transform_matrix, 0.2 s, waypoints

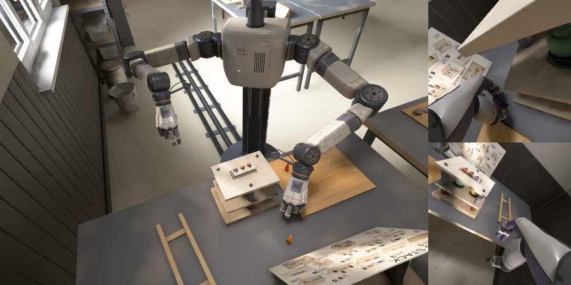R 540 -230 203, 0 0 -100, 88 48 0, 40, tips 15 19 124, 24 74 125, 6 74 125, -10 40 66, -21 39 59. L 652 231 27, 7 -1 -100, -99 15 -7, 24, tips 15 -27 125, 24 -66 125, 6 -66 125, -10 -40 66, -21 -39 59. Base. Camera 1163 163 878, -66 -25 -71, -27 96 -8
right matrix: -0.478 0.879 0.000 0.540 0.879 0.478 0.001 -0.230 0.000 0.000 -1.000 0.203; gripper: 0.040; thumb: 0.015 0.019 0.124; index: 0.024 0.074 0.125; middle: 0.006 0.074 0.125; ring: -0.010 0.040 0.066; little: -0.021 0.039 0.059
left matrix: -0.155 -0.985 0.072 0.652 -0.988 0.155 -0.011 0.231 -0.001 -0.073 -0.997 0.027; gripper: 0.024; thumb: 0.015 -0.027 0.125; index: 0.024 -0.066 0.125; middle: 0.006 -0.066 0.125; ring: -0.010 -0.040 0.066; little: -0.021 -0.039 0.059
base: 0.000 0.000 0.000

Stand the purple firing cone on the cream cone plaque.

right matrix: -0.478 0.879 0.001 0.540 0.879 0.478 0.001 -0.230 0.000 0.001 -1.000 0.203; middle: 0.006 0.075 0.125
left matrix: -0.154 -0.985 0.072 0.652 -0.988 0.154 -0.010 0.231 -0.001 -0.073 -0.997 0.026; gripper: 0.019; thumb: 0.015 -0.033 0.125; index: 0.024 -0.061 0.125; middle: 0.006 -0.062 0.126; little: -0.022 -0.039 0.058
